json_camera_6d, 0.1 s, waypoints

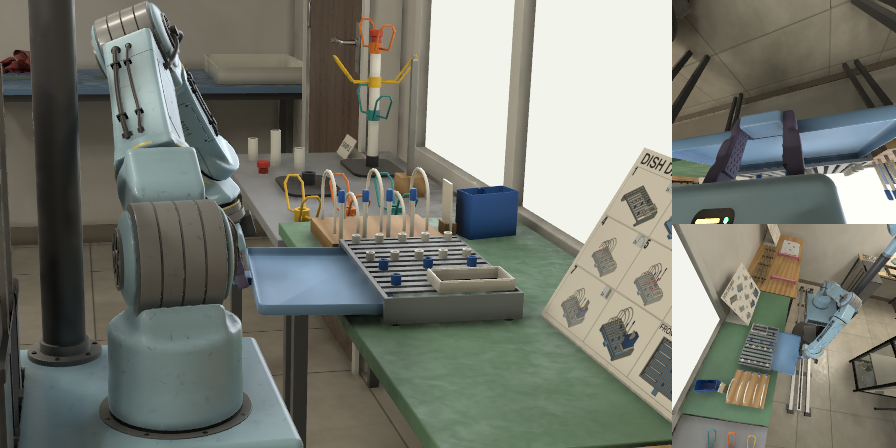R -155 79 1828, 25 93 27, -13 -25 96, 39. Base. Camera 538, 2 -97 -25
{"arm": {"position": [-0.155, 0.079, 1.828], "rotation": [-0.958, 0.280, -0.060, -0.132, -0.247, 0.960], "gripper": 0.039}, "base": [0.000, 0.000, 0.000]}

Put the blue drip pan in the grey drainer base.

{"arm": {"position": [-0.138, 0.080, 1.826], "rotation": [-0.956, 0.292, -0.038, -0.110, -0.234, 0.966], "gripper": 0.000}, "base": [0.000, 0.000, 0.000]}
